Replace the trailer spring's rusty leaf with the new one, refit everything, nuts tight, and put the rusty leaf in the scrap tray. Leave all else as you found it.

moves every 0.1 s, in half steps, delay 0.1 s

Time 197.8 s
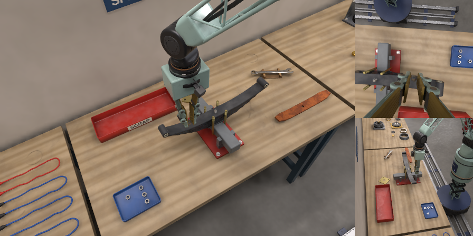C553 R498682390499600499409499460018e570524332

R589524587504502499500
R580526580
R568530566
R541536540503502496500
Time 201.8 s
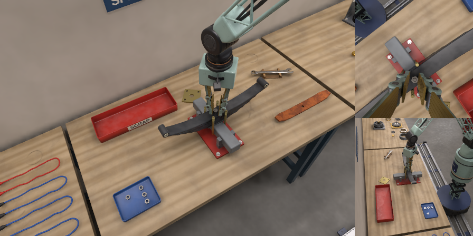C553 R521699413500600500404500529023e575531349

R482500500
R473500458
R482500443
R499500460
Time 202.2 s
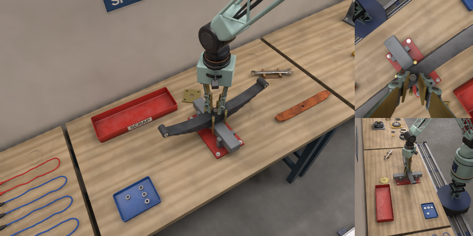C553 R518699408501600500404501529023e572530347

R517500496
R525500542
R518500559
R500500542
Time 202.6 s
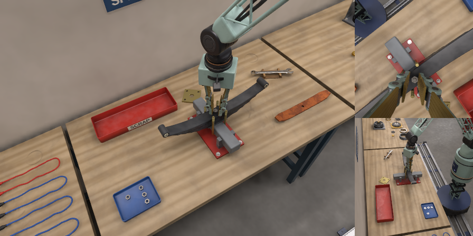C553 R521699413500600500404500529022e574531349

R482500500
R472500456
R482500441
R500500458
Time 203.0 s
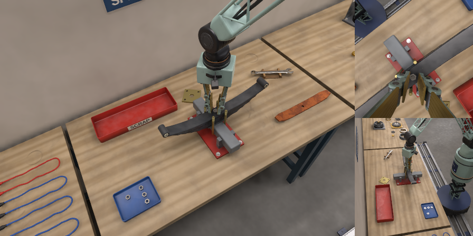C553 R518699408501600500404500529023e572530347

R518500498
R526498544
R518500559
R499502540
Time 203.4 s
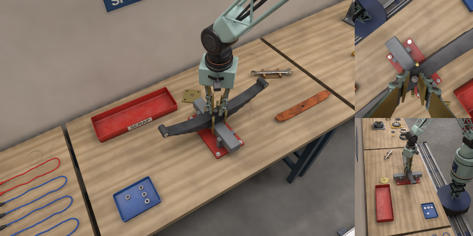C553 R521699413500600500404500529023e575531349

R482500502
R473500458
R482500441
R500500458
